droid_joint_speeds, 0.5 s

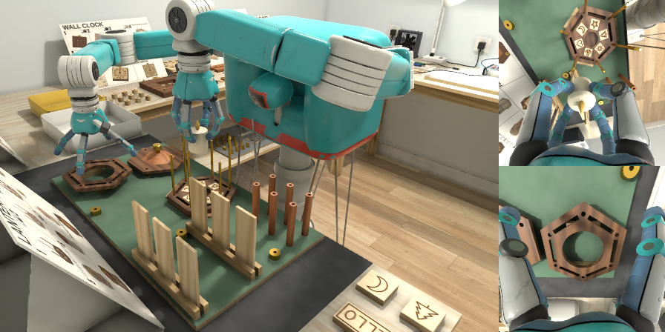R joints 79 46 -66 83 86 -93 97, 531 -200 85, -1 0 -100, 72 -70 0, 126, tips 0 -94 109, 94 0 110, 0 94 110, -94 0 110. L joints 98 42 -65 98 -77 100 -74, 430 91 219, 0 1 -100, -89 -46 0, 33, tips 0 23 123, 24 0 123, 0 -23 122, -23 0 122. Torso joints 380. Base. Camera 836 662 524, -61 -63 -48, -73 68 2

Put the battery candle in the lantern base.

[0.00, 0.00, 0.00, 0.00, 0.00, 0.00, 0.00, 0.00, 0.000, 0.000, 0.000, 0.000, 0.000, 0.000, 0.000, 0.000, 0.000, 0.000, 0.000, 0.000, -0.14, -0.33, -0.17, 0.19, -0.25, -0.24, 0.10, 0.85, 0.000, -0.004, -0.002, -0.006, 0.000, -0.004, 0.002, 0.006, -0.004, 0.006, 0.000, -0.004, 0.000, 0.000, 0.000, 0.000]
